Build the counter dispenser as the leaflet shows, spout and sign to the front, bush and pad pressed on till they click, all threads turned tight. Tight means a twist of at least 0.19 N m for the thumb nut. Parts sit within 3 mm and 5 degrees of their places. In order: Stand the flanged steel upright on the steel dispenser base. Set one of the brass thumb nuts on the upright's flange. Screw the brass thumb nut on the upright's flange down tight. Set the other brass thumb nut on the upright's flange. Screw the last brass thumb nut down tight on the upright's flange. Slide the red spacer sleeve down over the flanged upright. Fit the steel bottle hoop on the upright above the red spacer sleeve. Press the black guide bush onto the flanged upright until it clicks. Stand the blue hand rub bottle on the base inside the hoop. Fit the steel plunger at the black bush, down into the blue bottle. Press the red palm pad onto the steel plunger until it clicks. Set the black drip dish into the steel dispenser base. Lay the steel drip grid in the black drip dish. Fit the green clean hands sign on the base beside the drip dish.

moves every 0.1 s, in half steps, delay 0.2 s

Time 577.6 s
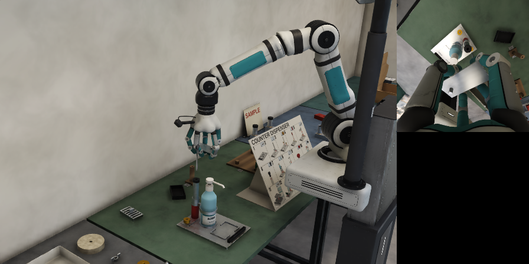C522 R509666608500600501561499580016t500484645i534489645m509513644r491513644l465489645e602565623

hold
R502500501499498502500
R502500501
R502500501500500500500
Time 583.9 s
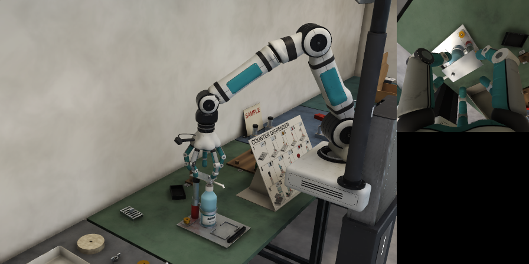C522 R510682608499600498561502579077t500453646i549484646m527537646r473537646l450484647e596568622

R534492605487500528500t500510500i489504500m497496500r503496500l511504500
R539496620489502530500t500504500i489504500m497496500r503496500l511504500
R543502625493502528500t500503500i495502500m498497500r502497500l505502500
R546506625499502527500i495502500l505502500
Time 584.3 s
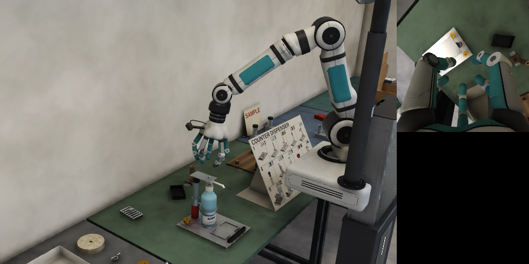C522 R515680626481598489559520578054t500466646i537488647m521529646r479529646l463488647e609563628

R547510623504504524500t500503500i497501499m498497499r502497499l503501499
R547512623508506522500t500500501i499500500m500499500r501499500l501500500
R548516622510506519500t500501500i497501499m498498499r502498499l503501499
R551518621510508516500t500499500i500500501m500500501r500500501l501500500
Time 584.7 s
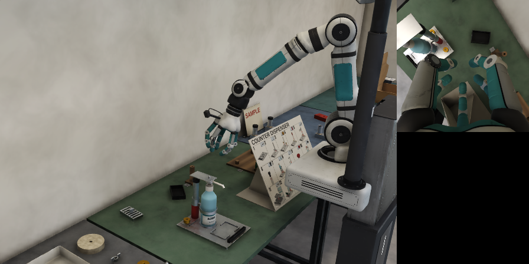C522 R524681652463592489556532576048t500469646i531490646m519526646r481526646l469490646e621560632

R552520620513508513500
R552522617515508510500
R553524615516508505500
R553526615516508503500
